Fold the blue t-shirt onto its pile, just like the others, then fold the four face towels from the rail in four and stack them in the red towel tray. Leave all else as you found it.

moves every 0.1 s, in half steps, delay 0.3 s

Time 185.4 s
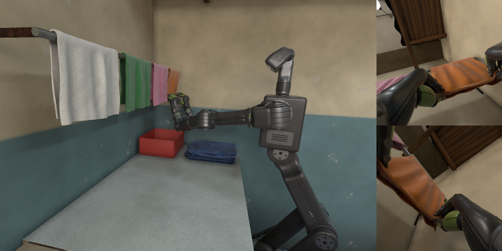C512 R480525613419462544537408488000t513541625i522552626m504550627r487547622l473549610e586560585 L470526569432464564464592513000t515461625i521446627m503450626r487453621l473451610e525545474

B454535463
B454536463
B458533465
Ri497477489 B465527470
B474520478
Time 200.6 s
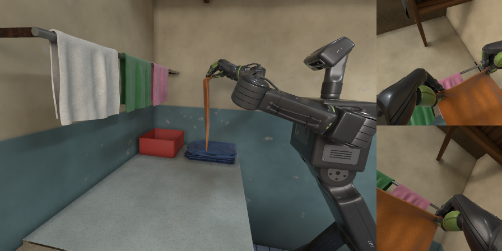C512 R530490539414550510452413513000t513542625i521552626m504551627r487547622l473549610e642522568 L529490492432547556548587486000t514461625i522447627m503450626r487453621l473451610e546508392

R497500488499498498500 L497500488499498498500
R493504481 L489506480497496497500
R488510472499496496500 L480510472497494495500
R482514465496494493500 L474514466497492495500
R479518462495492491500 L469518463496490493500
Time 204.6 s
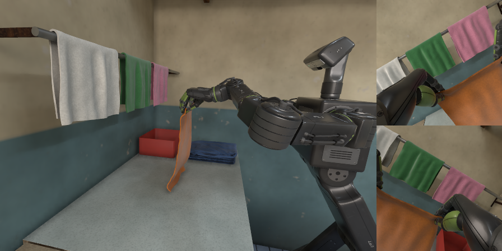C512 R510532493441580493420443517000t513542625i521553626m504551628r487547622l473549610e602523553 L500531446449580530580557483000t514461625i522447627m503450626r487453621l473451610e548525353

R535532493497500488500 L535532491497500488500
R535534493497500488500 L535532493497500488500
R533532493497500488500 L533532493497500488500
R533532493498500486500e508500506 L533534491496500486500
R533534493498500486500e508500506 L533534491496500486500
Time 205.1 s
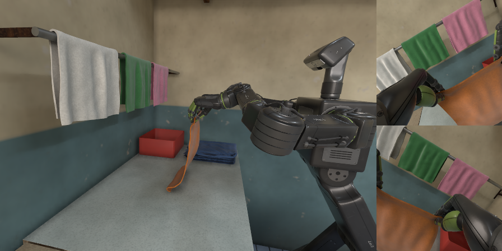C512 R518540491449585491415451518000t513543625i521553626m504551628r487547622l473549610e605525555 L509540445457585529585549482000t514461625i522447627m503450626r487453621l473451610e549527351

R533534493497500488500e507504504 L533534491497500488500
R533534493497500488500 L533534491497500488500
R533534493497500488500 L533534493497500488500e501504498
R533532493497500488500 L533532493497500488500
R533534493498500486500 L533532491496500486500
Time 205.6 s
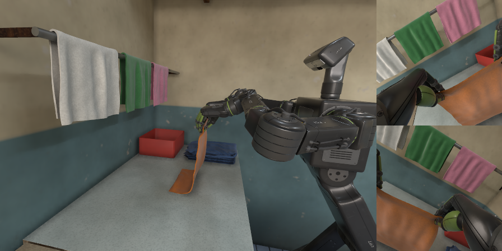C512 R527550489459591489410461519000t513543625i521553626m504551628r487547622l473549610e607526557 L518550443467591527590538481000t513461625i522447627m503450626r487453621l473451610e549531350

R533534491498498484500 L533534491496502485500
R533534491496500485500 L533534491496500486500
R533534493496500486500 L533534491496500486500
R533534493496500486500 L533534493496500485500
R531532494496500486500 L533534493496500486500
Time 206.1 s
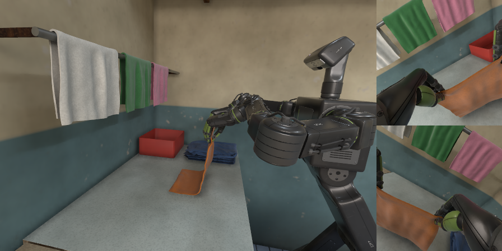C512 R536560487471595487406474520000t513543625i521553626m504551628r487547622l473549610e608529558 L527560441478595524594527480000t513461625i522447627m503449626r487453621l473451610e550533349

R533534493498500486500 L533534493496500486500
R533534493498500486500 L533534491498500484500
R533534491496500485500 L533532491498500486500e503508495
R531534492496500485500 L531532492496500486500
R529530494497500488500 L529532492496500486500
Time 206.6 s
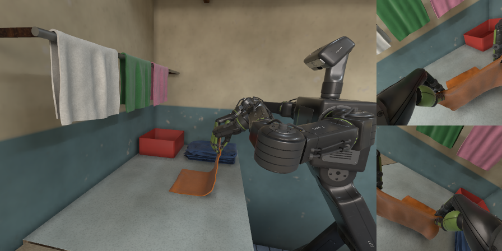C512 R545570485483597484403486521000t513543625i521553626m504551628r487547622l473549610e609532558 L536570439492597521597513480000t513461625i522447627m503449626r487453621l473451610e550537349

R526526495497498488500 L528528495497500488500
R522520496499498490500 L521520494498500492500
R516514498500500494500e500500500 L515514496498500494500
R510508497e501496502 L510508497499500496500
hold
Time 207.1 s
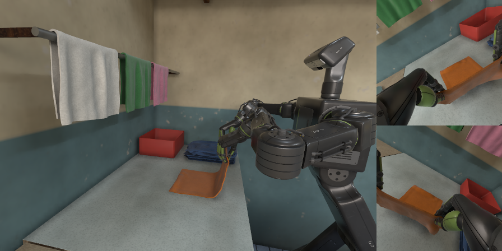C512 R553579484495598482402498521000t513543625i521553626m504551628r487547622l473549610e610535559 L543578437502598519598502480000t513461625i522447626m503449626r487453621l473451610e551540348

hold
hold
hold
hold
hold
hold
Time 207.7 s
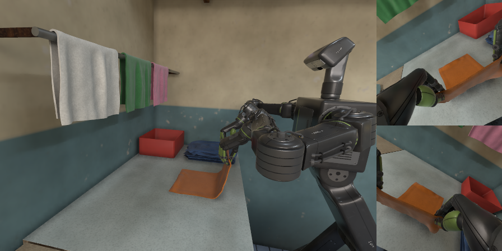C512 R554580483495598482402499521000t513543625i521553626m504551628r487547622l473549610e610535559 L544580437504598519598500480000t513461625i522447626m503449626r487453621l473451610e551540348

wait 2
B505500500
B516499500
B528498500
B533498500
B530499500
B520499500
R512492497500500500500
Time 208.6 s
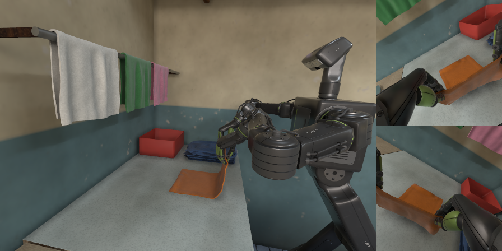C512 R547579486495598482402499521000t513543625i521553626m504551628r487547622l473549610e600535562 L538579439503598519598501480000t513461625i522447626m503449626r487453621l473451610e541541351

L519490493
R515492496
hold
hold
hold
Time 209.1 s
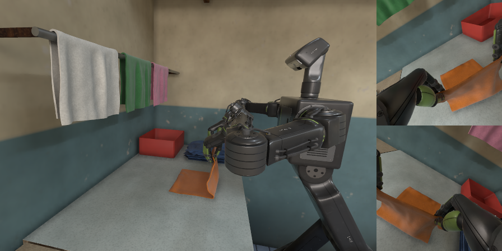C512 R540579488496598482402499521000t513543625i521553626m504551628r487547622l473549610e595535563 L531579442503598519598500479000t513461625i522447626m503449626r487453621l473451610e536540353

hold
hold
hold
hold
hold
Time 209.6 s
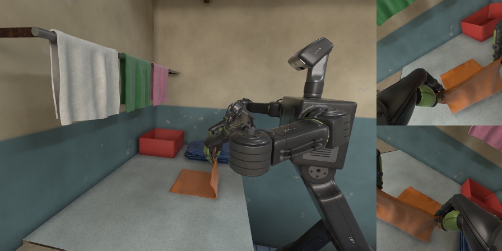C512 R539580488496598482402500521000t513543625i521553626m504551628r487547622l473549610e595535563 L530580442504598519598500480000t513461625i522447626m503449626r487453621l473451610e536540353

R492502502499500498500 L490502503499500498500
R484502502499500496500 L483504505499500496500
R476504504498500494500 L474504505498500494500
R469506508498502494500 L469506506498502494500
R465510509498502494500 L463510508498502494500
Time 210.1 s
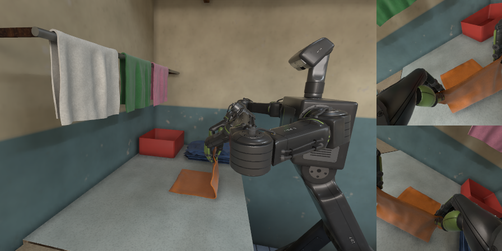C512 R538580488497598482402501521000t513543625i521553626m504551628r487547622l473549610e595535563 L529580442505598518598499480000t513461625i522447626m503449626r487453621l473451610e536541353

R461512508498500492500 L457514509500502492500
R459514511498500492500 L457516509500502492500
R461516510498502492500 L459516509498500492500
R463518510498502492500 L461518508498500492500
R463518510498500492500 L461518508498502492500
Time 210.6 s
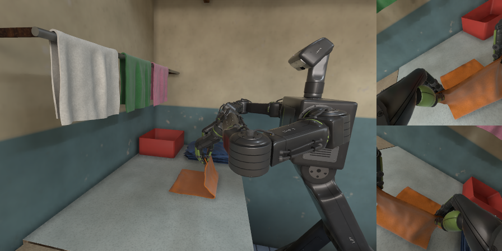C512 R529583490503598480403508521000t513543625i521553626m504551628r487547622l473549610e591536561 L518583444512598517597492478000t513461625i522447626m503449626r487453621l473451610e536542354

R463520510498500492500e482502486 L463520508497502490500e493504519
R463522510497502490500 L463524510497500490500e492500517
R465524509497502490500 L463526508498500492500
R465528509497500490500 L465528509497500490500
R465530509497500490500 L467532509499500490500
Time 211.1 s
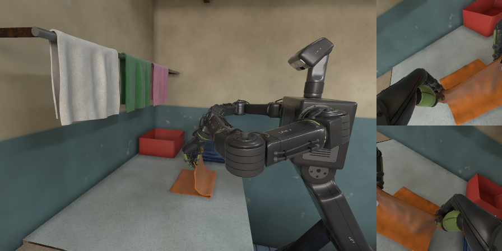C512 R518589493512597478404516522000t513543625i521553626m504551628r487547622l473549610e586538557 L507589447520597515596483478000t513461625i522447626m503449626r487453621l473451610e534543359

R467532509497500490500 L469534508499500490500
R469534508498500492500 L469534506497500490500
R472534510498500492500 L471534508497500490500
R475536509497500490500 L473536507497500490500
R475536507497500490500 L475536507498500492500
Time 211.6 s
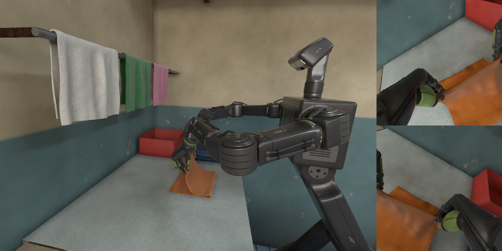C512 R508598495521595476406527522000t513543625i521553626m504551628r487547622l473549610e580542551 L498598449530595513594473478000t513461625i522447626m502449626r487453621l473451610e532547365

R475536507497502490500 L474538505497500490500
R479536506497502490500 L476538504497500490500
R481534507498500492500 L481536505497500490500
R485532506498500492500 L485532504498500492500
R489526505500500494500 L488524503498500494500
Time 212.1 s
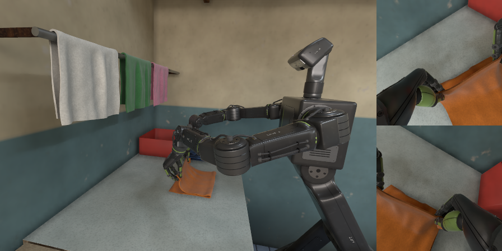C512 R501608497530591473409536521000t513543625i521553626m504551628r487547622l473549610e575547544 L490608451539591510591464479000t513461625i522447626m502449626r487453621l473451610e531551374

R495518503501500496500 L494518500
R500508500 L498508499
Re497498495 L501500498500500500500
hold
hold
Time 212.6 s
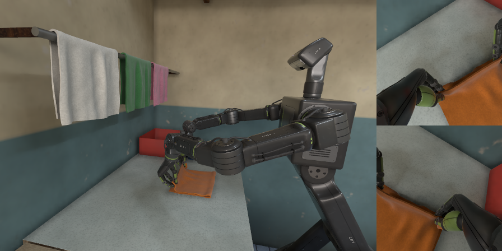C512 R497616498536589472412542521000t513543625i522553626m504551628r487547622l473549610e571550539 L487616452544589509588458479000t513461625i522447626m502449626r487453621l473451610e531554379

hold
L502498499
R501500502 L502500499
R499504502498502501500 L500506500
R496508501 L498510501499500498500
R497510503 L496510501
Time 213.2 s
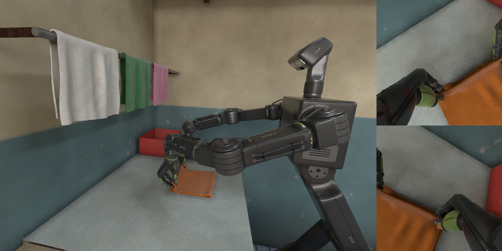C512 R497616498536589473412542521000t513543625i521553626m504551628r487547622l473549610e571549539 L486616452544589509588458479000t513461625i522447626m502449626r487453621l473451610e531554380

R497506503 L498508499
hold
R502498499
hold
hold
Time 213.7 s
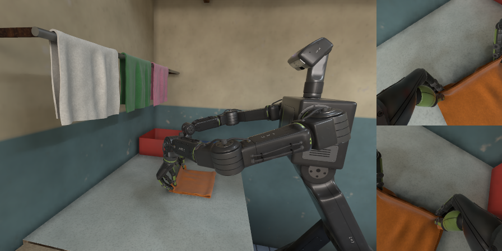C512 R496619499536589471412542521000t513543625i522553626m504551628r487547622l473549610e571551538 L485619453545589509588457479000t513461625i522447626m502449626r487453621l473451610e531555381

Rt506533482i497478490m501487492r500501500l499501500 Lt506464481i497522489m502509494r500498501l499499500
Rt504516492i499494497m500498495r500507500l498507501 Lt504481491i499506497m502499497r500491501l498493501
Rt502492499i499509499m500511499r499517501l498516501 Lt503505498i499491499m501488500r500485501l498480501
Rt501481500i499515500m500514499r500518500l499519500 L502498499t502516500i499485500m501485500r500484500l500479500
Rt502478500i499517499m501514498r501512499l501515499 Lt502519500i499483499m501485500r501490499l501486499
Rt500485501i499510499m500510499r501508499l502507499 Lt500513501i500490500m500492500r501491499l502494499
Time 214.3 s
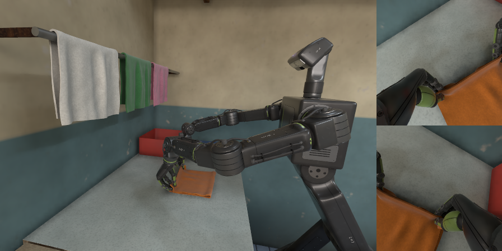C512 R496619499535589472412542521000t514543623i522557627m504556626r487554622l471557611e571551537 L485619452545589509588457479001t514459624i522444626m504443625r487445622l471443611e531555381

Rt500496500i500502499m500504499l501503499 Lt500504500i500497499m500498500r500494500
Li500501500
Lt500499500
hold
hold
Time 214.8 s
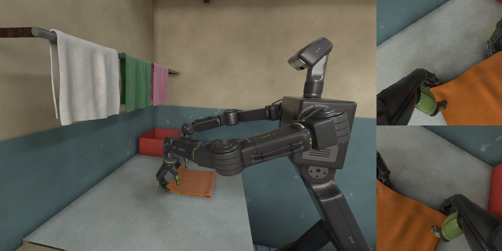C512 R496619499535589471412542521031t515524624i521569625m504570625r488570622l472572609e571551538 L485619452545589509588457479031t515476624i521430625m504431625r487430622l473428610e531555382

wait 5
R502498501 L502498501
hold
hold
R504496501 L502496499
hold
hold
hold
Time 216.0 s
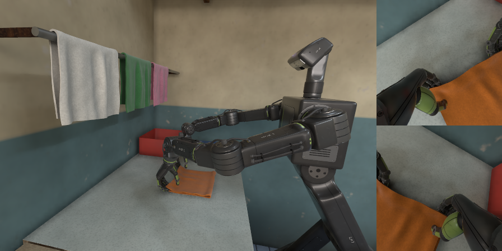C512 R496619499536589471412542521031t515524624i521569625m504570625r488570622l472572609e571551538 L485619453545589509588457479031t515476624i521430625m504431625r487430622l473428610e531555382

R499498498501500504500t500495500i500505500m500505500r500505500l500505500 L500498500501500504500t500505500i500495500m500495500r500495500l500495500
R498498499502500508500 L498498501503500510500
R496500501504500514500 L496498499502500516500
R492500500505500519500 L492498500503500520500e502500485
R490500501506500523500 L490500501506500523500e500496484
R488500503507500525500 L486498502507498525500e504502482
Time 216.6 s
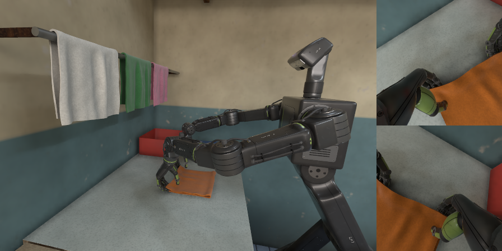C512 R495619499530591473409536522039t515520624i521574625m504574625r488574622l472576609e572551539 L484619453539591510591464479040t515480624i521426626m504426625r487426622l473423610e532555380

R486498504507500525500 L484496502507498527500e504506484
R483498505507500525500 L483498505507500527500
R481498505507500527500e505506505 L481500505505500528500
R481496505507498527500e505504505 L481496507505500526500
R489492505506494521500 L489492505506504521500
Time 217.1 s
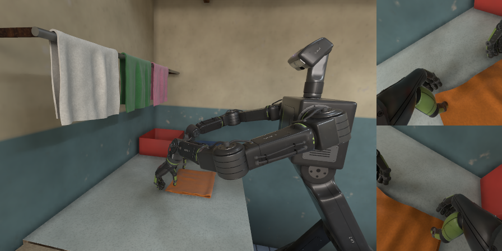C512 R490619500511597478404516523040t515519624i521574625m504575625r488575622l472577609e575552543 L479619454519597515596485478040t515481624i521426626m504426625r487425622l473423610e532556375

R501488504504490515500 L497488503503510518500
R514472505505484509500 L504474507499516511500
R525456508505476503500 L510456514497520505500
R534446512504474501500 L514446521497522503500
R539448512504474499500 L517448524496522501500
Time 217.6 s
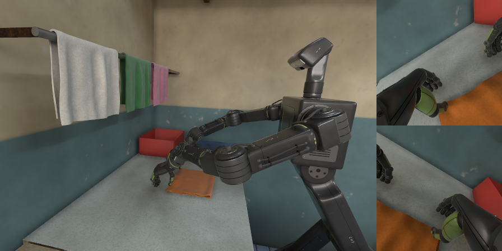C512 R487618502493598483402496517040t515519624i521574625m504575625r488575622l472577609e579552547 L475617456500598518596505472040t515481624i521426626m504426625r487425622l473423610e533556372

R539458508504472499500 L517458524496524501500
R539470506504472499500 L517470524494524502500
R538478504506474498500e520474521 L517478524494526502500
R538482502506474500500 L517482524496526501500e493484519
R541484499506474500500 L519482526497526503500e494482516
